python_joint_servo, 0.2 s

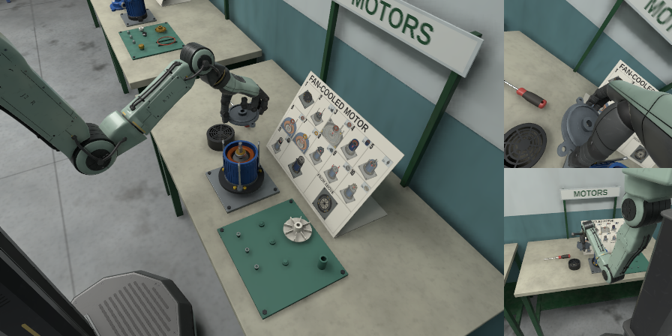R joints 1 11 105 -10 -79 16, 648 -29 163, 3 0 -100, 95 -31 3, 96, tips 19 -2 149, 31 113 150, 8 113 150, -13 52 68. Torso joints 780. Base. Camera 77 -704 835, 46 51 -72, 74 -67 0
arm.servo_j([0.024, 0.192, 1.830, -0.174, -1.371, 0.273])
arm.gripper.move(0.096)
arm.move_thumb(0.019, -0.002, 0.149)
arm.move_index(0.031, 0.113, 0.150)
arm.move_middle(0.008, 0.113, 0.150)
arm.move_ring(-0.013, 0.052, 0.068)
torso.move(0.780)
base.move(0.000, 0.000, 0.000)

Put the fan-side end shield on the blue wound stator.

arm.servo_j([0.053, 0.164, 1.972, -0.270, -1.526, 0.388])
arm.gripper.move(0.082)
arm.move_thumb(0.021, 0.041, 0.147)
arm.move_index(0.029, 0.090, 0.151)
arm.move_middle(0.008, 0.091, 0.148)
